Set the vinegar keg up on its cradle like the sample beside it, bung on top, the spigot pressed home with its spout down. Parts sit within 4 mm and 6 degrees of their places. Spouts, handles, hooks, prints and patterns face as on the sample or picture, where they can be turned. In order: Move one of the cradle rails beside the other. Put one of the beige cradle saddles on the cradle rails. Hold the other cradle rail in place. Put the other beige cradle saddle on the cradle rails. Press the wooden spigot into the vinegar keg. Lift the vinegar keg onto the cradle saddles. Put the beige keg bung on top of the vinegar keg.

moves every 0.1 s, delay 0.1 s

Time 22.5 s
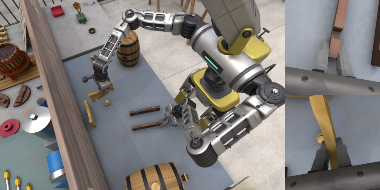C560 R436710374482597487438498578015e483633438 L523730334444582488480501598015e548649278

R529489479501483498500
R530492478501483499500
R530493478501483499500e497493493
R530496478501483499500
R531497478500483499500
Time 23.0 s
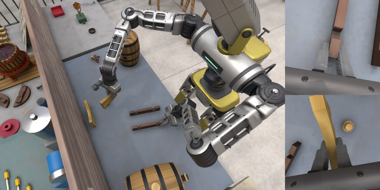C560 R452704363488598485416498554015e482629436 L523730334444582488480501598015e548649278

R531498478500483499500
R531499478500483499500
R531499478500483499500
R530500478499483499500
R530502478499483499500e497499483
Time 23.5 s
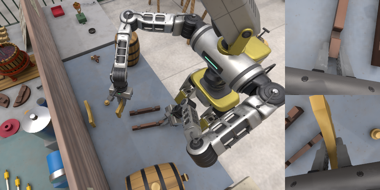C560 R470703351495598482403499523016e481630430 L523730334444582488480501598015e548649278

R531503478499483500500
R530506478499483500500
R528510480499483500500
R521516485498485500500
R514520491498487500500
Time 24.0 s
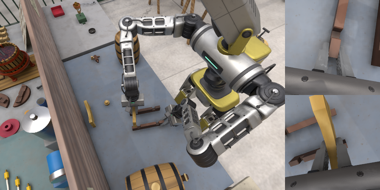C560 R485707340501598481400500494016e480631420 L523730334444582488480501598015e548649278

R506514496499492500500
hold
hold
hold
R500507500500500499500 L500500500501500500500
R501514500
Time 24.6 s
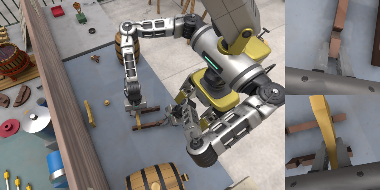C560 R488712338504598479402500481016e480635417 L523730334444582488480501598015e548649278

R501517500
R500515500
R500511501
hold
hold
